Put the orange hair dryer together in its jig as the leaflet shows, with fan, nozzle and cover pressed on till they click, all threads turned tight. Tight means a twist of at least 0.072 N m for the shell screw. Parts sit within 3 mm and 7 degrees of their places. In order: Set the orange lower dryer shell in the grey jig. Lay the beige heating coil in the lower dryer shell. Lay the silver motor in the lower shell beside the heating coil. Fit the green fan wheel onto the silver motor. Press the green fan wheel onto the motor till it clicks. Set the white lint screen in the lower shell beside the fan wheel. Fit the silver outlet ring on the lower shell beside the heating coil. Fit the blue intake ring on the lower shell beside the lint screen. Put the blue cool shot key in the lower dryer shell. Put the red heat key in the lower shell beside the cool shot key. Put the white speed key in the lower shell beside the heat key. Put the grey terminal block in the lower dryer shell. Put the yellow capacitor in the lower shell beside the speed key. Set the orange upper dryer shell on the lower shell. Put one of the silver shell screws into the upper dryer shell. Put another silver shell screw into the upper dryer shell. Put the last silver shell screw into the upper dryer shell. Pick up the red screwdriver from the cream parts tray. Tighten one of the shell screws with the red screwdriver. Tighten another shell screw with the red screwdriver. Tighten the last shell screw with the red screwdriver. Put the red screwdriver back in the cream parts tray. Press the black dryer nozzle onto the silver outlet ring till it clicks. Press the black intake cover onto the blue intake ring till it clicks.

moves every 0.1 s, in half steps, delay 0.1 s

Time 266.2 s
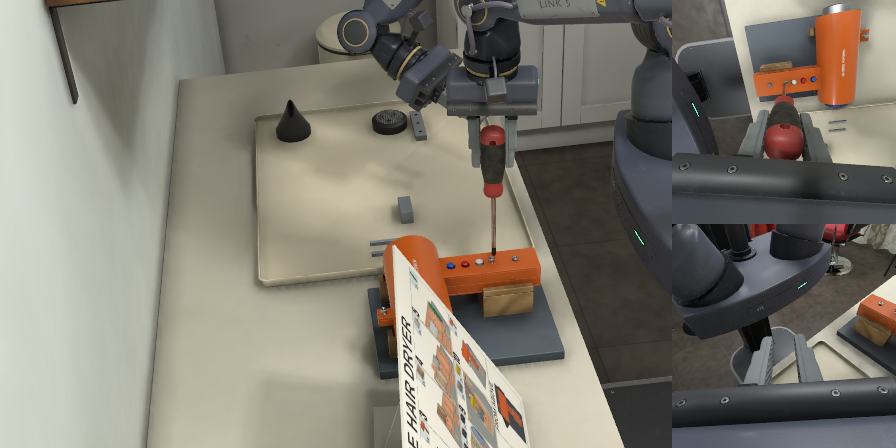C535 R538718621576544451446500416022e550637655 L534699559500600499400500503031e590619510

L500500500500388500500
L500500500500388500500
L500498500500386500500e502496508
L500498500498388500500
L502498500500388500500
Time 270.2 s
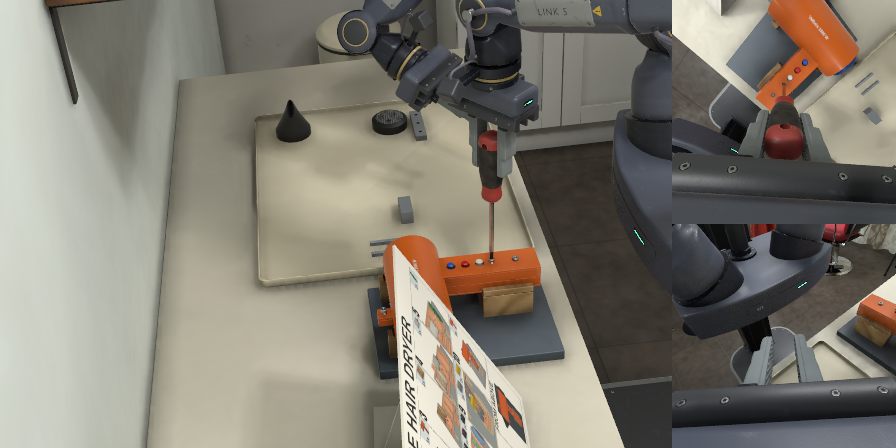C535 R538718621575544451446500416022e550637655 L534701559499600500439499579031e588621506

L504502497500602498500
L504502497500564498500
L504502499500526498500
hold
hold
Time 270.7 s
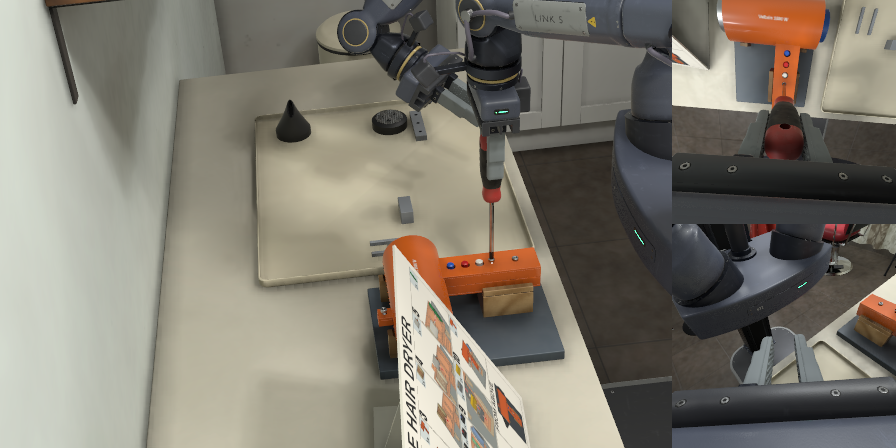C535 R538718621575544451446500416022e550637655 L533701559499600500493500600031e586625502

L504494499
L504488499500492498500
L504488499500454498500
L502494500500414500500
L502496502500394500500
L502498502500388500500
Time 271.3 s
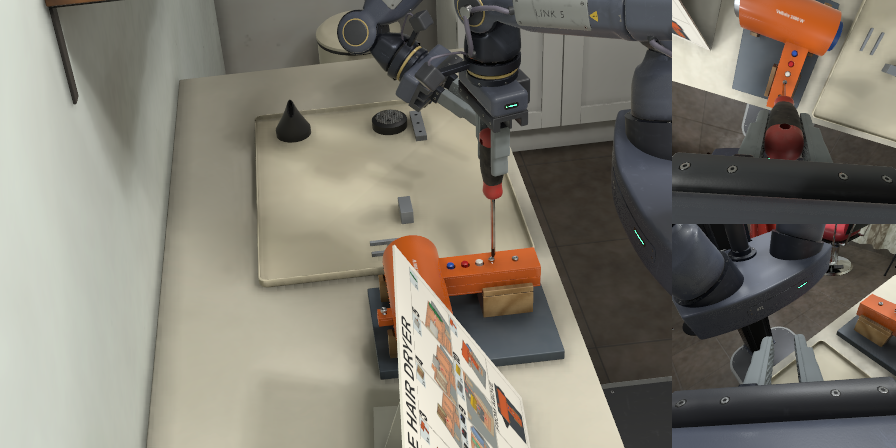C535 R538718621576544451446500416022e550637655 L534699559500600500461500592031e587623504

L502498502498388500500
L502498502498386500500
L502498502500388500500
L502498502500386502500
L500498502500388502500
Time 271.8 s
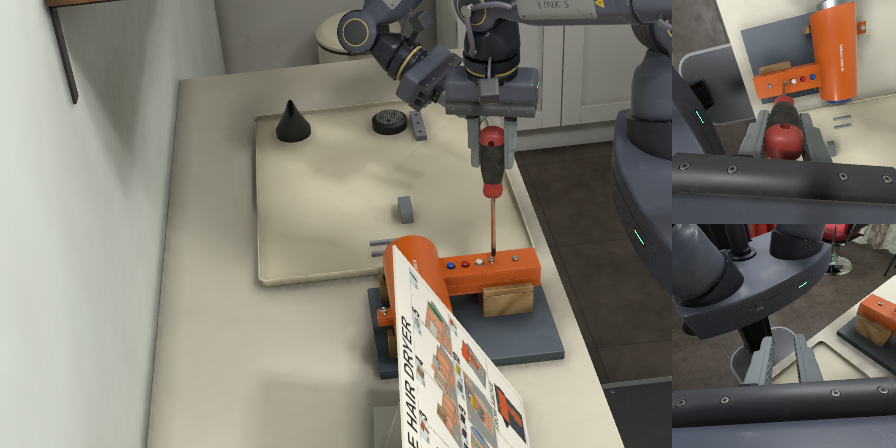C535 R538718621576544451446500416022e550637655 L534699559500600499401501513031e590619509

L500498502500386500500
L500500500500390500500e500498508
L500500500500386500500
L502498500500386500500
L500496500500388500500
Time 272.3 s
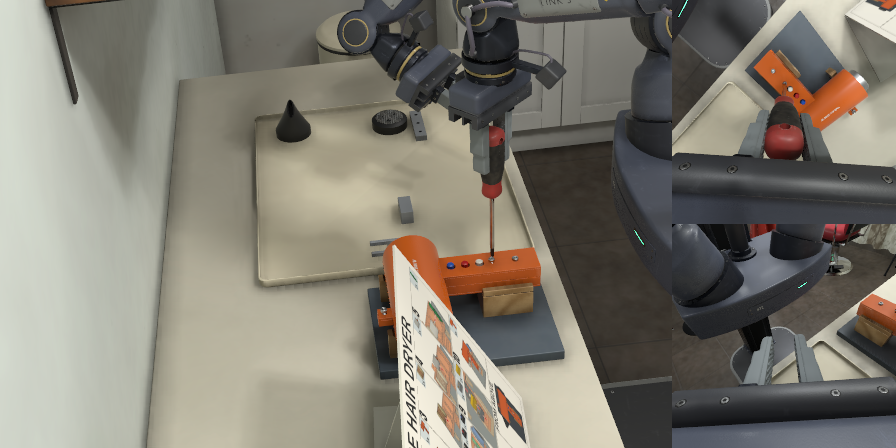C535 R538718621576544451446500416022e550637655 L533699559501600499438500422031e591617513

L500498498500386500500
L500500498500386500500
L502498500500388502500
L502498500500386502500
L502498498500388500500
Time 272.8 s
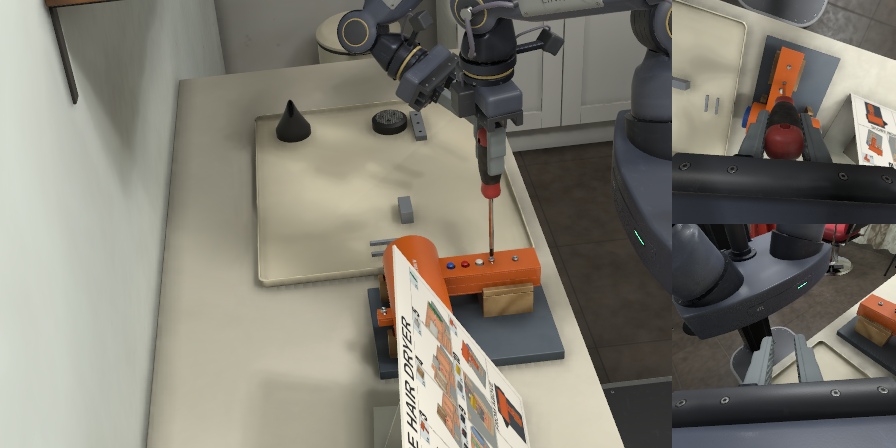C535 R538718621576544451446500416022e550637655 L533699559501600500536500407031e593615516

L502500498500388500500
L502498500500386500500
L504498499500394500500
L502500498500418500500
L502504498500448500500
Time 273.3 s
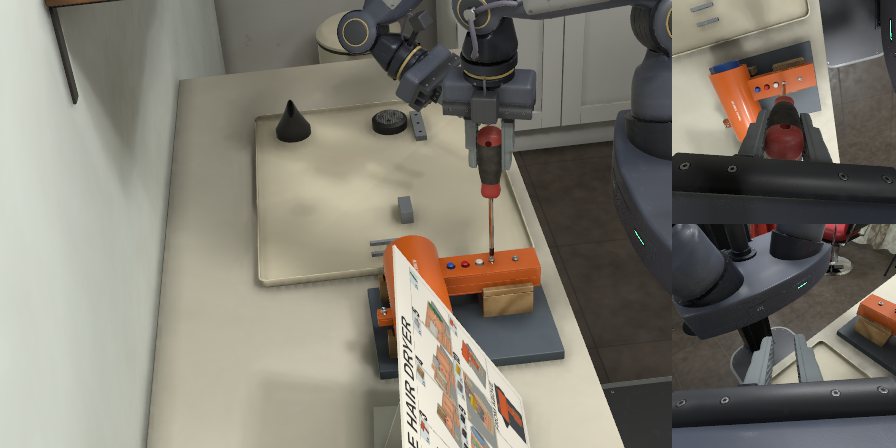C535 R538718621576544451446500416022e550637655 L533699559500600501598500483031e595614519

L502508500500474500500
L502508500500498502500
L502506500500542502500
L502502500500584500500
L502502502500604500500e487508484
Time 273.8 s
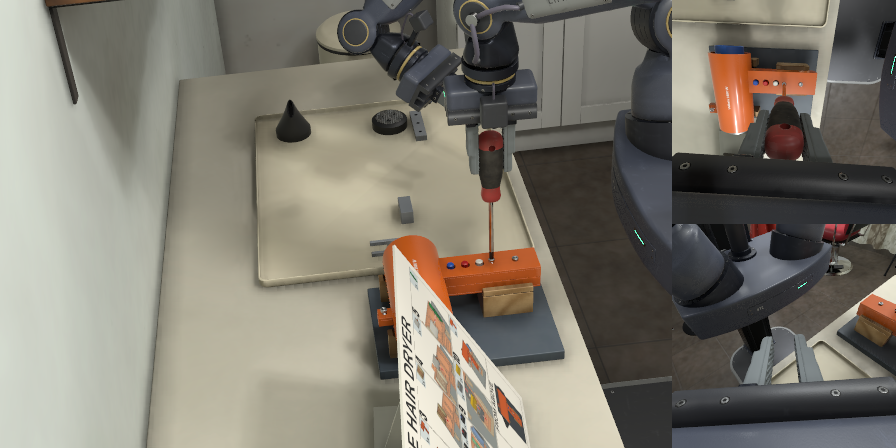C535 R538718621575544451446500416022e550637655 L533701559500600501600500495031e595614520

L502502502500606500500
L502502502500608500500
L502502502500608500500
L502502502500606500500
L504502501500606500500
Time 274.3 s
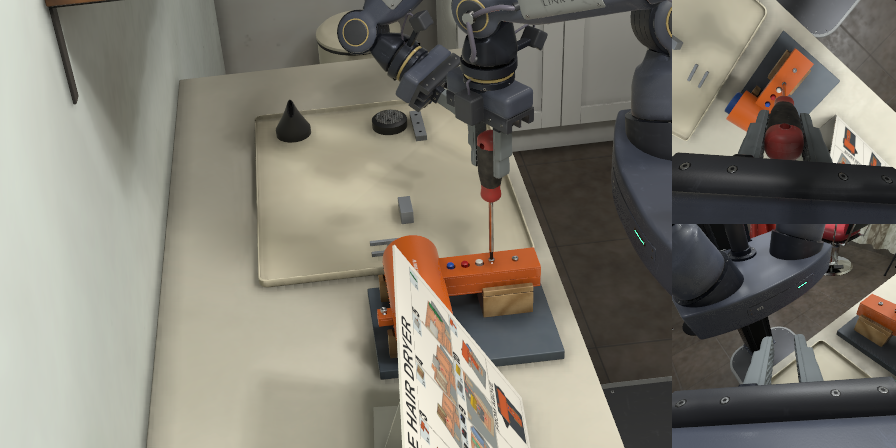C535 R538718621575544451446500416022e550637655 L533701559501600500552500415031e593615517

L504502501502608500500
L504502501502608500500
L504502501500610500500
L504502501500610500500
L504502501502608498500
